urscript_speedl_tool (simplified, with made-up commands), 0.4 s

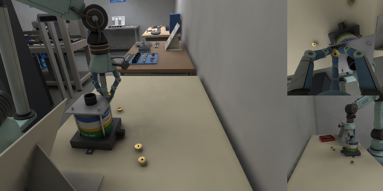R -147 265 529, -1 100 0, -81 0 -59, 19, tips 0 -17 146, 16 8 145, -15 9 145. Base. Camera 431, -2 47 88, 100 5 0

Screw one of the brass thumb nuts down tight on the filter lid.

speedl(in_tool([0.000, 0.000, 0.000, 0.00, 0.00, 0.00]), a=5)
rq_move(248)
set_thumb([0.000, 0.006, -0.005])
set_index([-0.008, -0.004, -0.007])
set_middle([0.008, -0.005, -0.008])
set_base([0.000, 0.000, 0.000])
